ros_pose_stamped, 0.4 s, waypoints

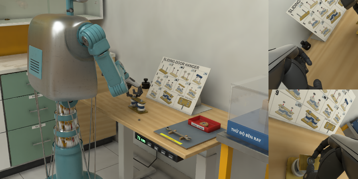R 429 -75 67, -1 0 -100, 76 -65 0, 9, tips 17 29 107, 19 62 108, 6 44 67. L 427 194 142, 0 0 -100, -94 34 0, 27, tips 16 -18 106, 17 -76 107, 6 -44 74. Base. Camera -743 -1645 749, 57 76 -31, 80 -60 0
right_pose: {position: {x: 0.4293, y: -0.0747, z: 0.0673}, orientation: {x: -0.908, y: -0.420, z: 0.003, w: 0.001}}
right_gripper: {position: 0.0091}
right_thumb: {thumb_x: 0.0175, thumb_y: 0.0290, thumb_z: 0.1068}
right_index: {index_x: 0.0187, index_y: 0.0616, index_z: 0.1082}
right_middle: {middle_x: 0.0062, middle_y: 0.0444, middle_z: 0.0667}
left_pose: {position: {x: 0.4274, y: 0.1943, z: 0.1417}, orientation: {x: -0.574, y: 0.819, z: -0.002, w: 0.001}}
left_gripper: {position: 0.0270}
left_thumb: {thumb_x: 0.0165, thumb_y: -0.0180, thumb_z: 0.1062}
left_index: {index_x: 0.0165, index_y: -0.0763, index_z: 0.1075}
left_middle: {middle_x: 0.0064, middle_y: -0.0436, middle_z: 0.0740}
base: {forward: 0.0000, left: 0.0000, turn_left: 0.000}

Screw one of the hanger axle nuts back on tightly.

right_pose: {position: {x: 0.4326, y: -0.0747, z: 0.0672}, orientation: {x: -0.795, y: -0.607, z: 0.003, w: 0.000}}
right_gripper: {position: 0.0087}
right_thumb: {thumb_x: 0.0175, thumb_y: 0.0303, thumb_z: 0.1068}
right_index: {index_x: 0.0186, index_y: 0.0622, index_z: 0.1084}
right_middle: {middle_x: 0.0062, middle_y: 0.0445, middle_z: 0.0667}
left_pose: {position: {x: 0.4275, y: 0.1945, z: 0.1412}, orientation: {x: -0.574, y: 0.819, z: -0.002, w: 0.001}}
left_gripper: {position: 0.0278}
left_thumb: {thumb_x: 0.0154, thumb_y: -0.0171, thumb_z: 0.1070}
left_index: {index_x: 0.0162, index_y: -0.0770, index_z: 0.1076}
left_middle: {middle_x: 0.0064, middle_y: -0.0437, middle_z: 0.0737}
